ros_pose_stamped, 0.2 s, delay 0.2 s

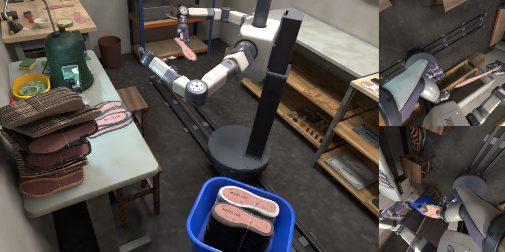R 509 -45 922, -49 87 0, 6 3 -100, 0, tips 15 37 125, 21 50 125, 4 54 125, -13 48 121, -28 49 110. L 436 230 919, -38 -93 -1, -17 6 98, 40, tips 15 -19 124, 21 -74 126, 4 -74 125, -12 -75 121, -28 -76 109. Base. Camera -155 1552 1706, 25 -72 -65, -92 -38 6
right_pose: {position: {x: 0.5088, y: -0.0448, z: 0.9217}, orientation: {x: -0.678, y: -0.203, z: 0.157, w: 0.689}}
right_gripper: {position: 0.0000}
right_thumb: {thumb_x: 0.0150, thumb_y: 0.0372, thumb_z: 0.1249}
right_index: {index_x: 0.0212, index_y: 0.0502, index_z: 0.1255}
right_middle: {middle_x: 0.0036, middle_y: 0.0536, middle_z: 0.1249}
right_ring: {ring_x: -0.0127, ring_y: 0.0477, ring_z: 0.1214}
right_little: {little_x: -0.0277, little_y: 0.0493, little_z: 0.1096}
left_pose: {position: {x: 0.4363, y: 0.2303, z: 0.9189}, orientation: {x: 0.681, y: -0.200, z: -0.073, w: 0.701}}
left_gripper: {position: 0.0401}
left_thumb: {thumb_x: 0.0147, thumb_y: -0.0189, thumb_z: 0.1244}
left_index: {index_x: 0.0211, index_y: -0.0739, index_z: 0.1255}
left_middle: {middle_x: 0.0041, middle_y: -0.0742, middle_z: 0.1254}
left_ring: {ring_x: -0.0124, ring_y: -0.0747, ring_z: 0.1215}
left_little: {little_x: -0.0276, little_y: -0.0765, little_z: 0.1093}
base: {forward: 0.0000, left: 0.0000, turn_left: 0.000}

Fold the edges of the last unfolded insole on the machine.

right_pose: {position: {x: 0.5086, y: -0.0445, z: 0.9220}, orientation: {x: -0.678, y: -0.203, z: 0.157, w: 0.689}}
right_thumb: {thumb_x: 0.0187, thumb_y: 0.0530, thumb_z: 0.1195}
right_index: {index_x: 0.0203, index_y: 0.0447, index_z: 0.1231}
right_middle: {middle_x: 0.0038, middle_y: 0.0504, middle_z: 0.1236}
right_ring: {ring_x: -0.0127, ring_y: 0.0478, ring_z: 0.1214}
right_little: {little_x: -0.0276, little_y: 0.0492, little_z: 0.1096}
left_pose: {position: {x: 0.4360, y: 0.2306, z: 0.9189}, orientation: {x: 0.681, y: -0.200, z: -0.073, w: 0.701}}
left_gripper: {position: 0.0398}
left_thumb: {thumb_x: 0.0147, thumb_y: -0.0184, thumb_z: 0.1241}
left_index: {index_x: 0.0211, index_y: -0.0742, index_z: 0.1253}
left_middle: {middle_x: 0.0035, middle_y: -0.0742, middle_z: 0.1251}
left_ring: {ring_x: -0.0122, ring_y: -0.0745, ring_z: 0.1213}
left_little: {little_x: -0.0276, little_y: -0.0766, little_z: 0.1090}
base: {forward: -0.0056, left: 0.0042, turn_left: 0.127}
